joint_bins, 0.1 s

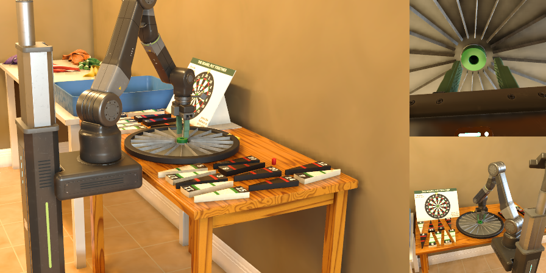R joints -28 37 106 0 38 27, 442 127 62, 0 0 -100, 1 -100 0, 52. Torso joints 446. Base. Camera -553 -1919 700, 45 85 -28, 88 -47 2

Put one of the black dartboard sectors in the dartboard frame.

136 123 134 128 127 120 120 128 128 128 128
